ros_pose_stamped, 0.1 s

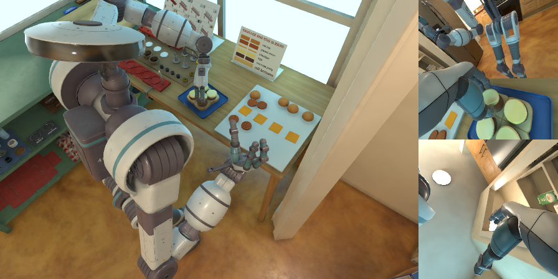R 281 -288 1309, 24 34 91, -17 -91 38, 119, tips 21 -14 152, 30 130 154, 6 130 154. L 486 221 929, 0 -1 -100, 68 74 -1, 47, tips 21 -25 153, 34 -92 155, 9 -92 154. Base. Camera -77 -603 1998, 32 45 -83, 77 -64 -5
right_pose: {position: {x: 0.2808, y: -0.2882, z: 1.3094}, orientation: {x: 0.104, y: 0.186, z: 0.971, w: 0.110}}
right_gripper: {position: 0.1190}
right_thumb: {thumb_x: 0.0214, thumb_y: -0.0136, thumb_z: 0.1519}
right_index: {index_x: 0.0299, index_y: 0.1297, index_z: 0.1536}
right_middle: {middle_x: 0.0058, middle_y: 0.1303, middle_z: 0.1545}
left_pose: {position: {x: 0.4859, y: 0.2208, z: 0.9290}, orientation: {x: -0.363, y: -0.932, z: 0.006, w: 0.000}}
left_gripper: {position: 0.0466}
left_thumb: {thumb_x: 0.0210, thumb_y: -0.0247, thumb_z: 0.1531}
left_index: {index_x: 0.0338, index_y: -0.0917, index_z: 0.1549}
left_middle: {middle_x: 0.0092, middle_y: -0.0915, middle_z: 0.1542}
base: {forward: 0.0000, left: 0.0000, turn_left: 0.000}

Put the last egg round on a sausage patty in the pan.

right_pose: {position: {x: 0.2805, y: -0.2878, z: 1.3092}, orientation: {x: 0.104, y: 0.186, z: 0.971, w: 0.110}}
right_thumb: {thumb_x: 0.0212, thumb_y: -0.0135, thumb_z: 0.1519}
right_index: {index_x: 0.0300, index_y: 0.1295, index_z: 0.1536}
right_middle: {middle_x: 0.0057, middle_y: 0.1302, middle_z: 0.1545}
left_pose: {position: {x: 0.4853, y: 0.2211, z: 0.9285}, orientation: {x: -0.363, y: -0.932, z: 0.006, w: 0.000}}
left_gripper: {position: 0.0453}
left_thumb: {thumb_x: 0.0220, thumb_y: -0.0257, thumb_z: 0.1537}
left_index: {index_x: 0.0337, index_y: -0.0910, index_z: 0.1544}
left_middle: {middle_x: 0.0092, middle_y: -0.0912, middle_z: 0.1541}
base: {forward: -0.0001, left: 0.0000, turn_left: 0.000}
